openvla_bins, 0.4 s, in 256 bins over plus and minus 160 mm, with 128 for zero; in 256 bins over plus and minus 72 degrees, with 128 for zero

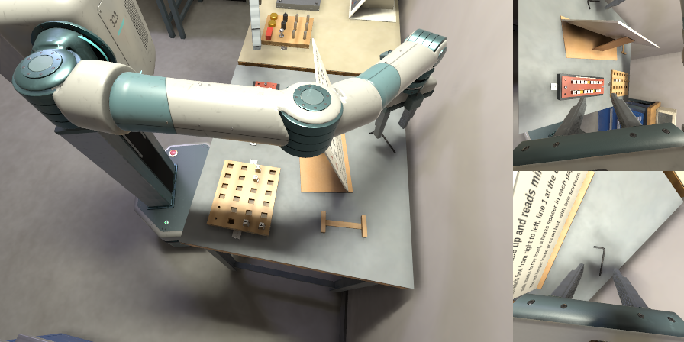R 394 -126 783, 17 50 85, 93 -37 3, 70. L 1 -380 795, 7 95 30, 0 31 -95, 60. Base. Camera 1540, -5 -45 -89

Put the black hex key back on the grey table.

91 116 99 128 128 128 140 128 128 128 128 128 128 121 128 128 128
